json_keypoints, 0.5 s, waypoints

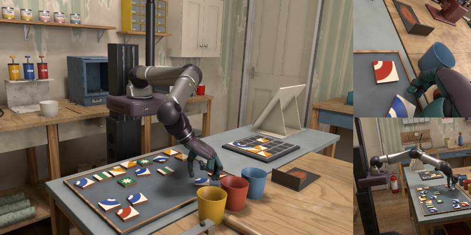R 676 -193 903, 0 1 -100, 75 66 1, 55, tips 15 12 124, 24 82 125, 6 82 125, -10 40 66, -21 39 60. Base. Camera 1239 -850 1311, -71 66 -24, 68 73 3
{"arm": {"points": [675.0, -193.5, 1023.1, 647.5, -217.7, 902.8, 703.5, -168.1, 903.3], "thumb": [15.3, 11.9, 124.1], "index": [23.7, 81.7, 125.4], "middle": [6.1, 81.6, 125.4], "ring": [-9.8, 40.1, 65.8], "little": [-21.1, 38.8, 60.0]}, "base": [0.0, 0.0, 0.000]}

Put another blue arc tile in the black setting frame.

{"arm": {"points": [674.8, -193.2, 1001.7, 651.4, -213.7, 881.5, 699.1, -171.4, 881.9], "thumb": [15.3, 17.2, 124.1], "index": [23.7, 76.6, 125.4], "middle": [6.1, 76.5, 125.4], "ring": [-9.8, 40.2, 65.5], "little": [-20.9, 39.2, 59.6]}}
